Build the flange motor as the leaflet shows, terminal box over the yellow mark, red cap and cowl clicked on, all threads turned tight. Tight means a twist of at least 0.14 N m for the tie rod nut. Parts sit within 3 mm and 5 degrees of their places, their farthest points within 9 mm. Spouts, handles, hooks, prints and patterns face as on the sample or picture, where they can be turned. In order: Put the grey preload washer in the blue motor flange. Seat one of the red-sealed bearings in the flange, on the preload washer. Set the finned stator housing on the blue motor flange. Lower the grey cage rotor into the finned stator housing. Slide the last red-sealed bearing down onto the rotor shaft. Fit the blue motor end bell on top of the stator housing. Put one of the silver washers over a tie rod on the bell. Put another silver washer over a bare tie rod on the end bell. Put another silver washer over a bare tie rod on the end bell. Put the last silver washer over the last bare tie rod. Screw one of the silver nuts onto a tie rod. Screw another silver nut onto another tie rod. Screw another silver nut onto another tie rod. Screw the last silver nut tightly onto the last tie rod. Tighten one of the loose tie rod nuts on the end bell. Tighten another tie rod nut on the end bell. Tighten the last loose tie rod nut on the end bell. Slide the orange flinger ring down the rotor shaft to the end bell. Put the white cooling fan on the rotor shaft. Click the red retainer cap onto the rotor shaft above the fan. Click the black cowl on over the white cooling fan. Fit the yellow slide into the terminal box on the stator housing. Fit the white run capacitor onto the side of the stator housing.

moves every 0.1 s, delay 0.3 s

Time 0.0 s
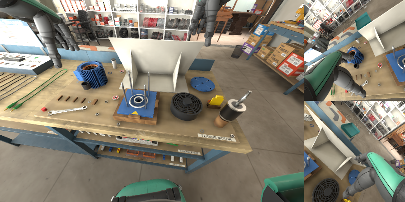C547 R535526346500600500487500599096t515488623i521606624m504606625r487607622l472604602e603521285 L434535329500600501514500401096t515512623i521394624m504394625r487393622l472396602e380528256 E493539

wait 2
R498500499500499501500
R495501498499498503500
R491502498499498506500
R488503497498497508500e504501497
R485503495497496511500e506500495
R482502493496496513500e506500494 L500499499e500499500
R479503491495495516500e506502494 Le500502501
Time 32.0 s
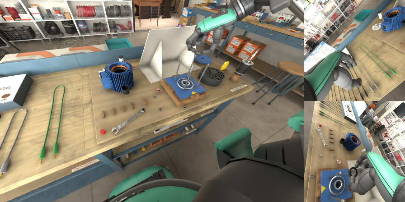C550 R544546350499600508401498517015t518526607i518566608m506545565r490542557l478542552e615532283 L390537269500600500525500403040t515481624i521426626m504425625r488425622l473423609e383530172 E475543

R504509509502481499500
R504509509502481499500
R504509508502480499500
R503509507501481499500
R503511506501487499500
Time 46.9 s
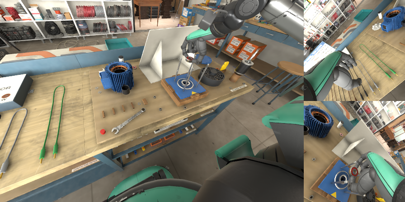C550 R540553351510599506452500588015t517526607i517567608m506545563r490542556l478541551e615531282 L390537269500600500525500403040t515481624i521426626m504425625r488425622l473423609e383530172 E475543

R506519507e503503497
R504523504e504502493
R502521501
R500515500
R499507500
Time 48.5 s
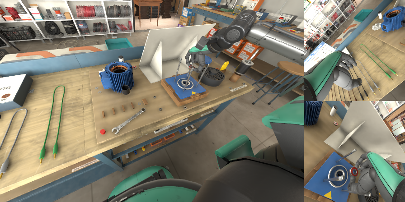C550 R549570359511599505458501591015t517526607i517567608m506545563r490542556l478541551e617532278 L390537269500600500525500403040t515481624i521426626m504425625r488425622l473423609e383530172 E475543

R500530499
R500521499
R500513500
R500506500
hold
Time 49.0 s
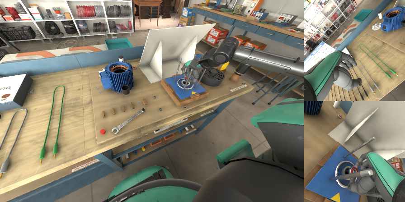C550 R549586358511599504458501591015t517526607i517567608m506545563r490542556l478541551e617532277 L390537269500600500525500403040t515481624i521426626m504425625r488425622l473423609e383530172 E475543

R500499500501499500500
hold
hold
R500501500
R499503500
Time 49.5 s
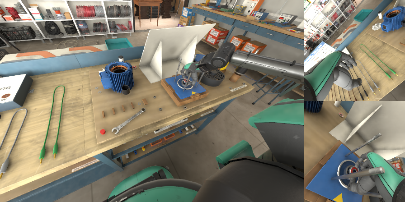C550 R549588359511599505458500591015t517526607i517567608m506545563r490542556l478541551e617532277 L390537269500600500525500403040t515481624i521426626m504425625r488425622l473423609e383530172 E475543

R499504500
R500504500
R501503500
R500503500
hold
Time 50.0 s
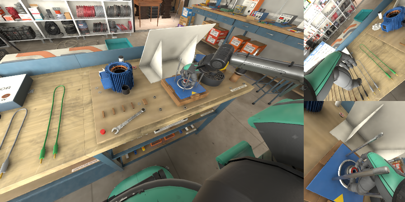C550 R549590359511599505457500590015t517526607i517567608m506545563r490542556l478541551e617532277 L390537269500600500525500403040t515481624i521426626m504425625r488425622l473423609e383530172 E475543

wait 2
R500500499
Rt500511495i502489495
Rt500504499i501496499
Rt500499500i500501500
Rt500498500
Rt500497500i500502500
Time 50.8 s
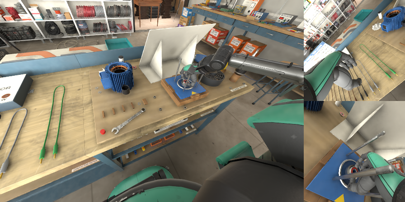C550 R549591359511599505458500591015t517526607i517567608m506545563r490542556l478541551e617532277 L390537269500600500525500403040t515481624i521426626m504425625r488425622l473423609e383530172 E475543

Rt500497500i500502500
Rt499495500i499507500m500500502r500499501l500499501
Rt499497500i498507500m500499506r500497503l501498503
Ri499507500r500499506l500498505
Rm500500506r500499505
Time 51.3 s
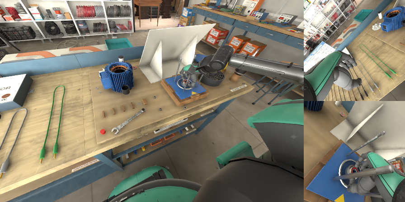C550 R549591358511599505457500591019t517523607i517569608m506545563r490542556l478541551e617532277 L390537269500600500525500403040t515481624i521426626m504425625r488425622l473423609e383530172 E475543

R500499501i500500499m500500506l500500502
R500496501i500498500r500500502l500501503
R500493501r500500502
R500492501i500498500m500500501r500500502l501500502
R501493501i500499500r500500502l501500501
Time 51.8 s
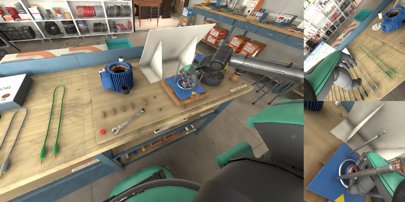C550 R549590359511599505458500591025t516520607i516576607m506544572r490540562l478539556e617532277 L390537269500600500525500403040t515481624i521426626m504425625r488425622l473423609e383530172 E475543

R500496501r500500502
R500498501l500499501
hold
Rt500502500i500497500
Rt501507499i501492500
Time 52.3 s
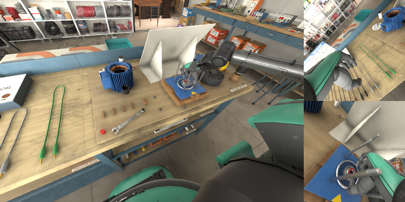C550 R549588359511599505458500591024t516520607i516574608m506544574r490540565l479540559e617532277 L390537269500600500525500403040t515481624i521426626m504425625r488425622l473423609e383530172 E475543

Rt501511499i501488500
Rt501510500i501493500
Rt501507500i501495500
Rt500495500i501498499
Rt500499498i501493497m500500498r500501498l500501498
